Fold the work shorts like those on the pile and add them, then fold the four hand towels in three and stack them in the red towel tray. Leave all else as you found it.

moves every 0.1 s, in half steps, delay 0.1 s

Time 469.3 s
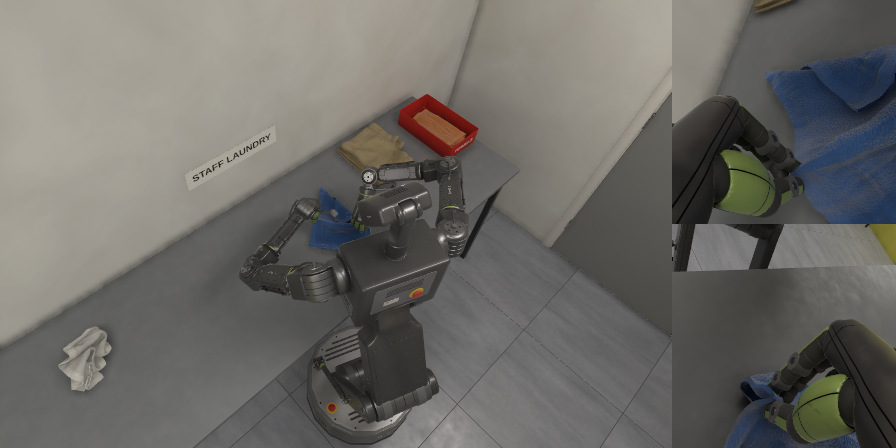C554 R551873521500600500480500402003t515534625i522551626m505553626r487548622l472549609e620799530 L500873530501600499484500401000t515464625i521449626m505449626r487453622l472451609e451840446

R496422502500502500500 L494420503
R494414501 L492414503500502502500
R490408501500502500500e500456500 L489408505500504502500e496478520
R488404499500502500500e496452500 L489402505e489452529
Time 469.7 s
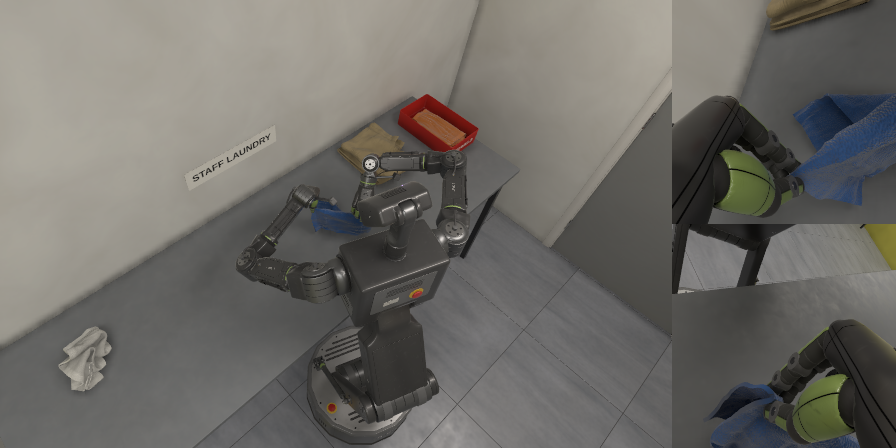C554 R549855522500600501479501402003t515534625i522551626m506553626r487548622l472549609e621791530 L498855531500600500482500402000t515464625i521449626m505449626r487453622l472451609e450833451

R486402499500502500500e494454499 L485400505500502500500e483438531
R482402498500502500500e490456497 L482400504500502502500
R478402498500504500500e486458497 L480404504
R478408498500504500500e482460496 L477408506502504500500
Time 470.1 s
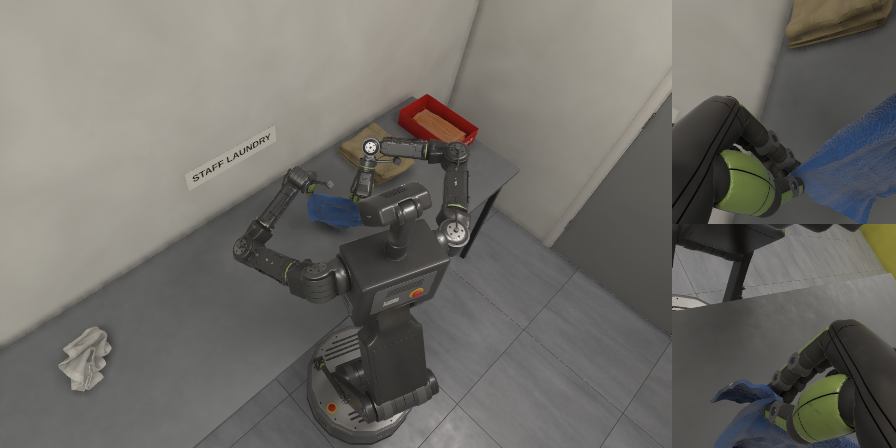C554 R546836522499600501477501403003t515534625i522551626m506553626r487548622l472549609e620783530 L495836533499600500480500402000t515464625i521449626m505449626r487453622l472451609e447824456

R470414495500506502500e474464498 L467412505502506502500
R455418488500508502500e464462497 L456416500500508502500
R440422478502510502500e452462495 L444422495500508502500
R428430471502510502500e440466494 L435430490502508504500
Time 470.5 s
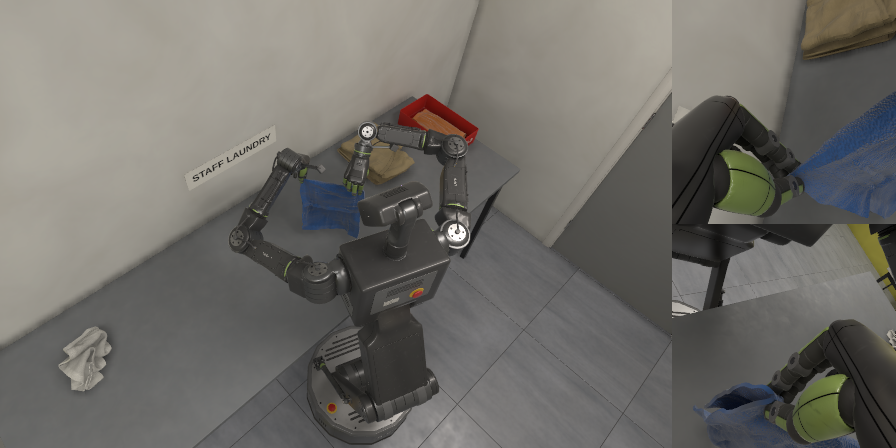C554 R537818521498600501472500404003t515534625i522551626m506554626r487548622l472549609e615774529 L487818534498600500476500403000t516464625i521449626m505449626r487453622l472451609e445813459

R425442469500510504500e438470492 L431440487502508504500
R426454473500510504500e439474490 L431452489502510502500
R432466475502510502500e441480490 L436466492502510502500
R438474480502510502500e447484489 L444474497502508504500
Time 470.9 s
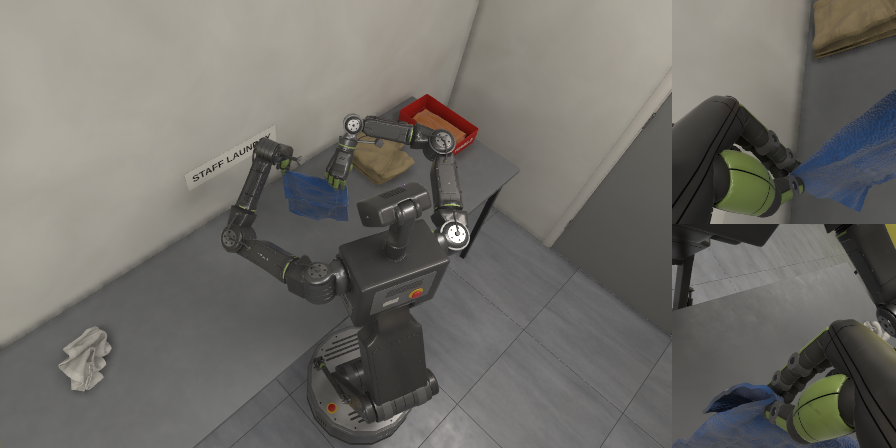C554 R519805514496600502464501407003t514534625i522551626m506554626r487548622l472549609e599766527 L469806532496600502468500405000t516464625i521449626m505449626r487453622l472451609e440804455

R441480482502510504500e451496491 L448478499502508504500
R445484485500510504500e450512495 L450480497502508504500
R449486485500508504500 L454484498502508504500
R453488487502508504500 L458486498502506502500
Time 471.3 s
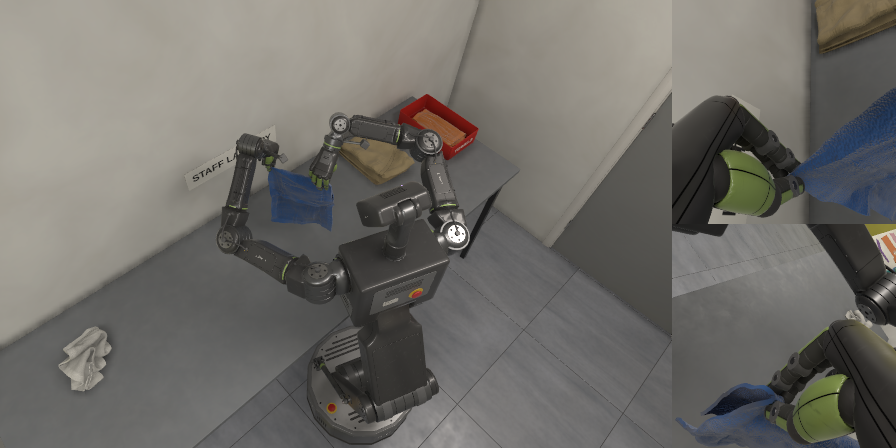C554 R506802511495600502457500409003t514534625i522551626m506554626r487548622l472549609e588766525 L458802532494600503462500407000t516464625i521449626m505449626r487453622l472451609e438801453

R457490488502508502500 L462490498500506502500
R461492488500506502500i497480491 L466490499500506502500
R465494491500504502500 L470492499502504502500
R471496493502504502500 L474494500502504502500
